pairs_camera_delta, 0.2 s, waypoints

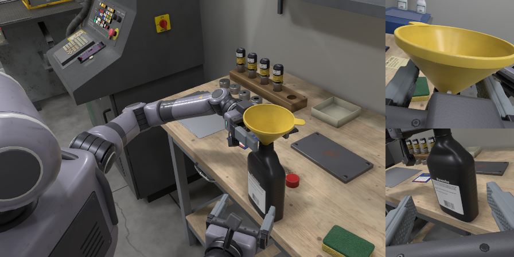R 119 173 748, 43 -46 77, 90 17 -40, 94. L 176 21 794, 45 46 -77, -89 32 -33, 77. Camera 712, -10 -83 -55

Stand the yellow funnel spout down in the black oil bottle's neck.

R: position x=+0 y=+0 z=+0 rotation rx=+0.0 ry=-0.1 rz=-0.1 | L: position x=+0 y=+3 z=+2 rotation rx=+0.0 ry=-0.1 rz=+0.0 grip=+9
